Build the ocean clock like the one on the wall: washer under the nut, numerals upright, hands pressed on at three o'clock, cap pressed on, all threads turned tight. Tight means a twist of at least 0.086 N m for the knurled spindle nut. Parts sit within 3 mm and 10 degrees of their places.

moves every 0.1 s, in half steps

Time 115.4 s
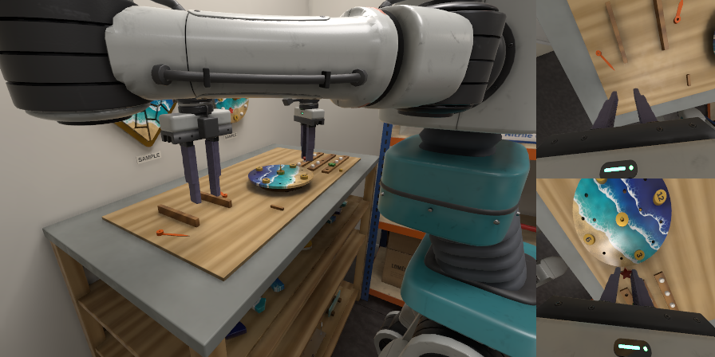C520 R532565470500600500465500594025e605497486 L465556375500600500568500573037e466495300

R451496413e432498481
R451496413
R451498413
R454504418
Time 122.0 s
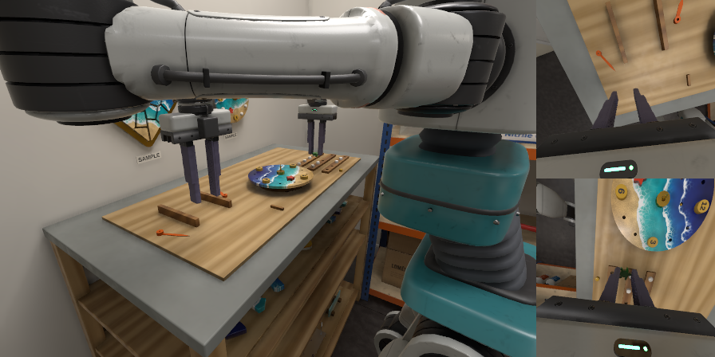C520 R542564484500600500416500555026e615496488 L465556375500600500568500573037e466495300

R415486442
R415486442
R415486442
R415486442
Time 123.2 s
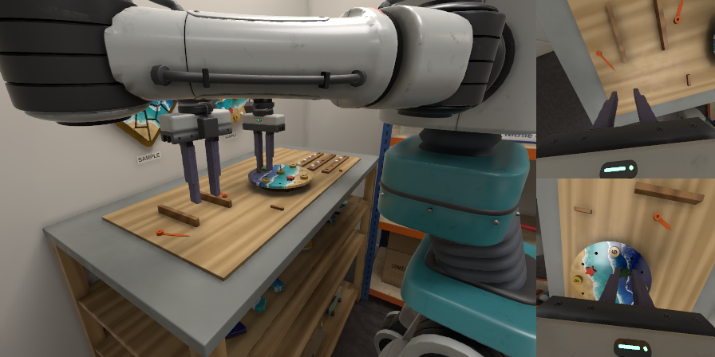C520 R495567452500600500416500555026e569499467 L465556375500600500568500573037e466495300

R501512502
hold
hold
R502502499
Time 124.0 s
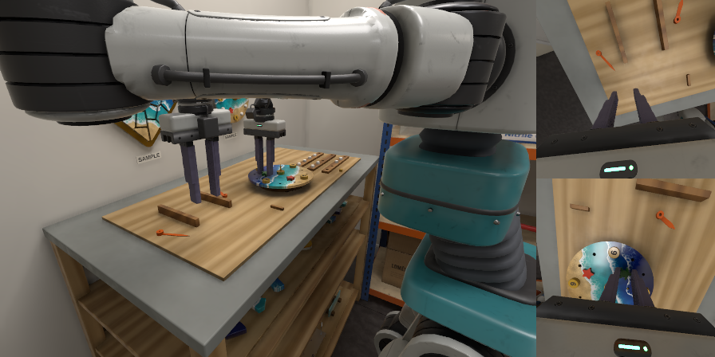C520 R496571452500600500416500555026e569500467 L465556375500600500568500573037e466495300

hold
hold
hold
R500504500
R500508500500500500511
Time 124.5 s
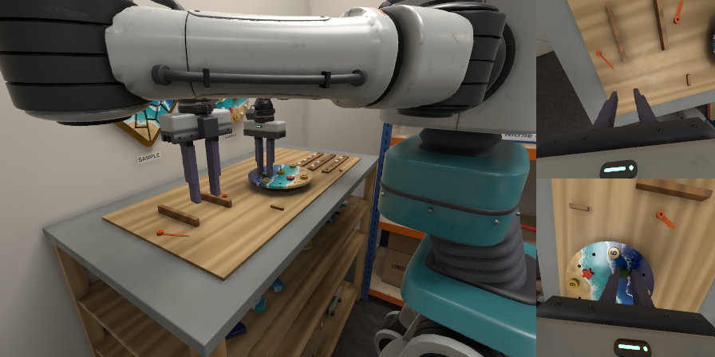C520 R496572452500600500416500555026e569500467 L465556375500600500568500573037e466495300

hold
hold
hold
R500498500
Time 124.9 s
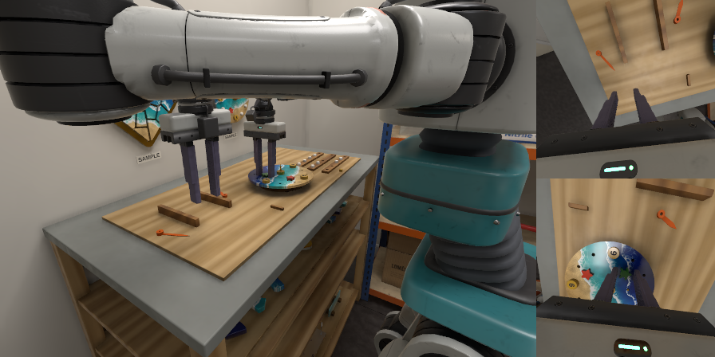C520 R496573452500600500416500555037e569501467 L465556375500600500568500573037e466495300

R500488500
R500472500
R504446507
R513430520500500500489
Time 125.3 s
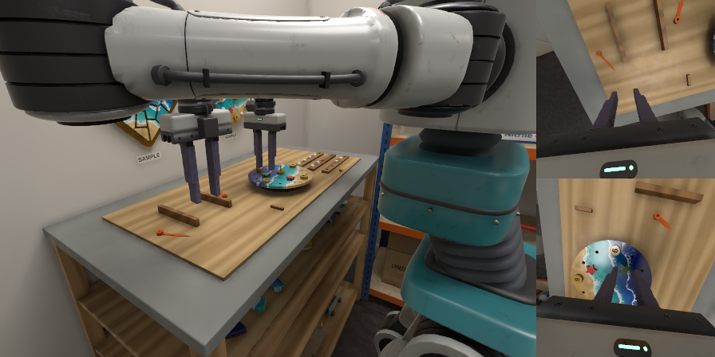C520 R496566453500600500416500555037e570498468 L465556375500600500568500573037e466495300

R532454549
R550488573
R557510585
R558518587
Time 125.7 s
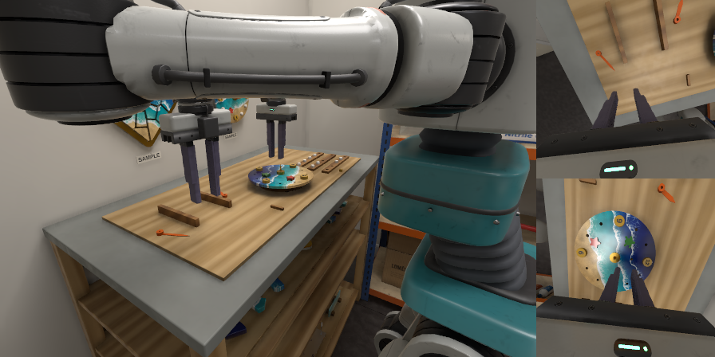C520 R507562469499600500416499555026e580495476 L465556375500600500568500573037e466495300

R557520585
R557520585
R558520587
R558520587e551500522
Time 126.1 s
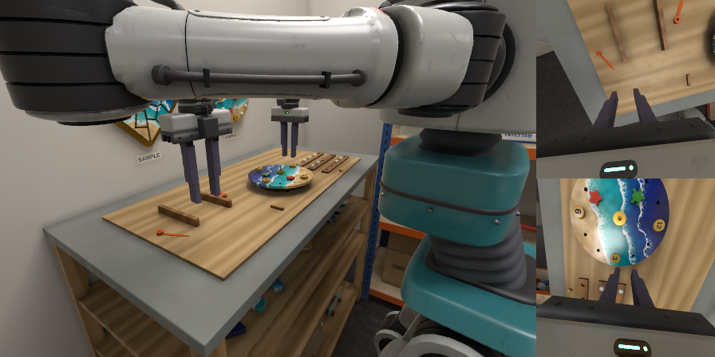C520 R520566487499600500416500555026e593498483 L465556375500600500568500573037e466495300

R557522585
R553526578
R537538555
R517544527
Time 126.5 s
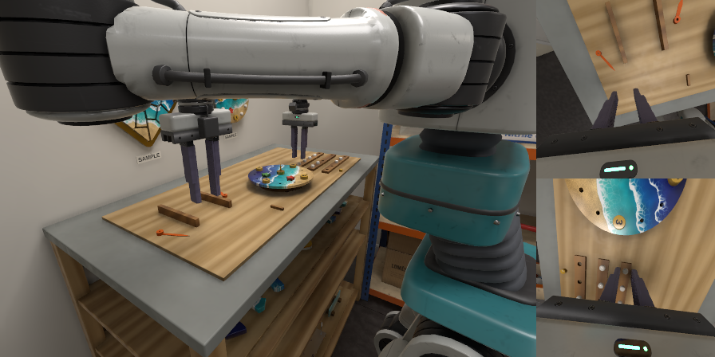C520 R529572501499600500416500555026e603499485 L465556375500600500568500573037e466495300

R506530510501502497500
hold
hold
hold
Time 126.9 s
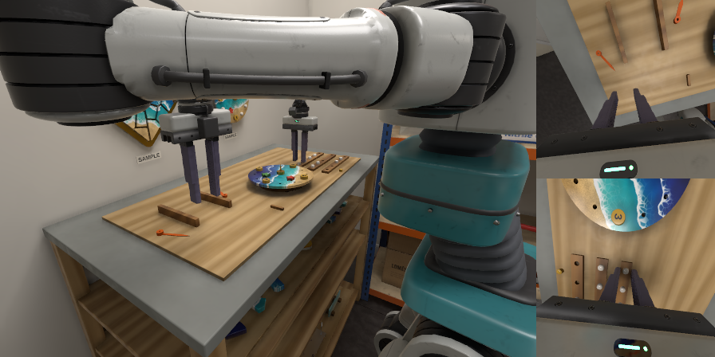C520 R530575502500600500417501556026e602501485 L465556375500600500568500573037e466495300

R500512500
R499524498501500502474
R499520498
R500506500
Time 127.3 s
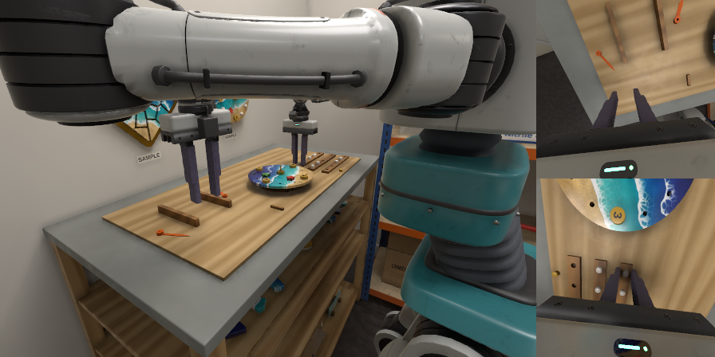C520 R530579502500600500417500556015e602502485 L465556375500600500568500573037e466495300

hold
hold
hold
R500496500
R500482500
